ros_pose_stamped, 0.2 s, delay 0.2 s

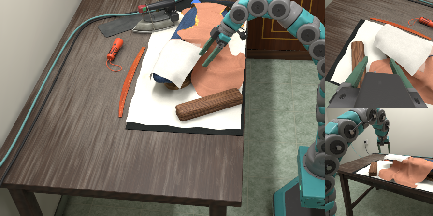R 568 -81 956, 57 15 -81, 27 -96 0, 65. Camera 426 1395 2047, 16 -72 -67, -99 -15 -7
pose: {position: {x: 0.5679, y: -0.0806, z: 0.9562}, orientation: {x: -0.943, y: -0.128, z: -0.305, w: 0.040}}
gripper: {position: 0.0654}

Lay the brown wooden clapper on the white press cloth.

pose: {position: {x: 0.5466, y: -0.0079, z: 0.9218}, orientation: {x: -0.923, y: -0.233, z: -0.296, w: 0.074}}
gripper: {position: 0.0794}
